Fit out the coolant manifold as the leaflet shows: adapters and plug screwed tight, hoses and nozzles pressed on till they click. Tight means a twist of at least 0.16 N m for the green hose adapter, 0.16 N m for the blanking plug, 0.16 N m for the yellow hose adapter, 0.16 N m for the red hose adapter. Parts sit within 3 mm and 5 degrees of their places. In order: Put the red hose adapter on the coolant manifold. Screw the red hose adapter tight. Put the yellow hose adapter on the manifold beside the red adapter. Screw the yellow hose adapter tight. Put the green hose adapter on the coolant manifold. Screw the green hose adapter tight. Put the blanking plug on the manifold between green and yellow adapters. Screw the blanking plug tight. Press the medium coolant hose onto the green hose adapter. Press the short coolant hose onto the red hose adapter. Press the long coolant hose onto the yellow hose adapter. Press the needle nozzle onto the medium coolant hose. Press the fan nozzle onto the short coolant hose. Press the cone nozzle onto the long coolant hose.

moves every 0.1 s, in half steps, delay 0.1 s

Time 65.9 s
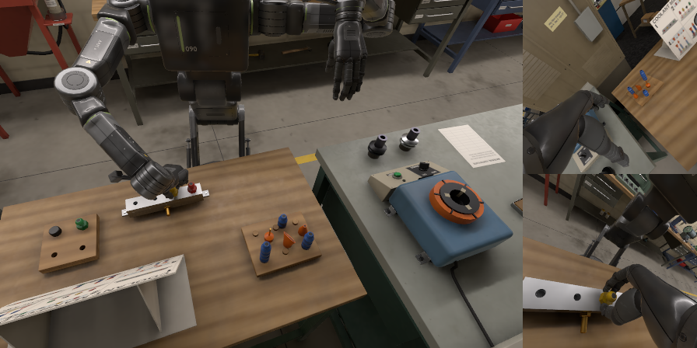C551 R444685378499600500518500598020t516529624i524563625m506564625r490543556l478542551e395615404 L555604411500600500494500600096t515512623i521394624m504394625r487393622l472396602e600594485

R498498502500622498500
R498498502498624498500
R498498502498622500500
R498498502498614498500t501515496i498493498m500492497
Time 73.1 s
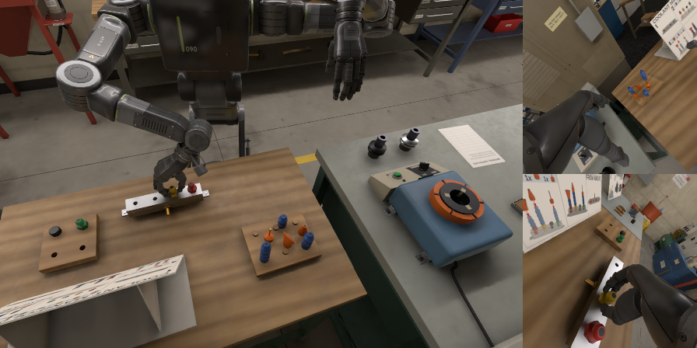C551 R444685378500600499403500478020t514529624i525564625m506564625r490542557l479541552e399609402 L555604411500600500494500600096t515512623i521394624m504394625r487393622l472396602e600595485

R500498500500622500500
R500498500500622500500t502518495i498490497m500490496r500501499
R500498500500622498500t503519494i498489497m500489496
R500498500500620498500t503520494
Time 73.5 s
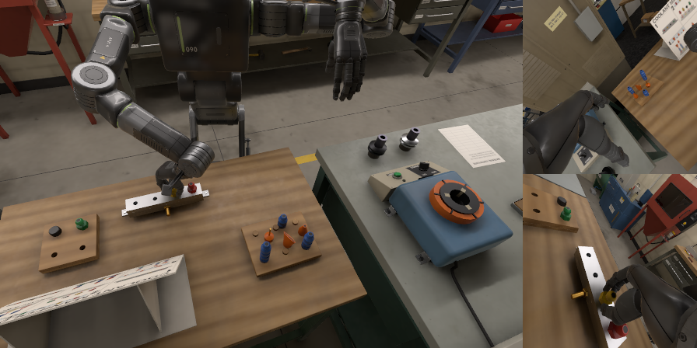C551 R444685377499600500418499557020t515529624i524564625m506564625r490542556l478542551e406611402 L555604411500600500494500600096t515512623i521394624m504394625r487393622l472396602e600595485

R500498500498620498500t502520494i498488496
R498500498498622498500t501519494
R498500498500622498500m499490496
R498500500500622498500t501518494i497489496
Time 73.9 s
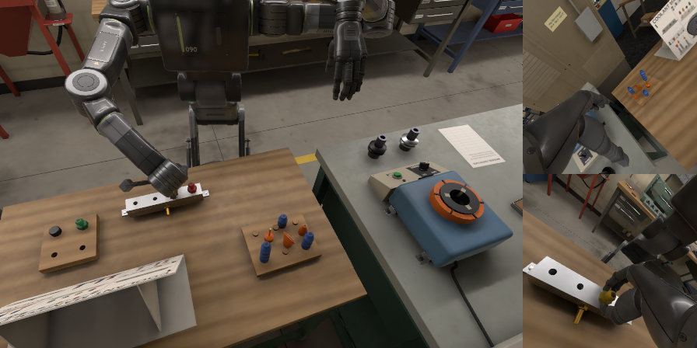C551 R444685377499600500486500599020t516529624i525564626m507564625r490543556l478542551e399616403 L555604411500600500494500600096t515512623i521394624m504394625r487393622l472396602e600595485

R498500500500622500500
R498498500498622500500t501518495
R498498500498622498500t501520494
R496500501498622498500t501522493i498488496m500490496
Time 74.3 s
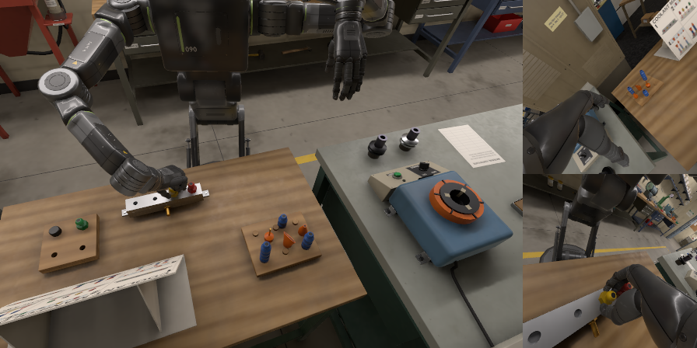C551 R444685377499600500563500578020t516529624i524564625m506564625r490543556l478542551e380619408 L555604411500600500494500600096t515512623i521394624m504394625r487393622l472396602e600595485

R496498501500616498500
R498498500500594498500
R498498500500564498500
R500498500500534498500
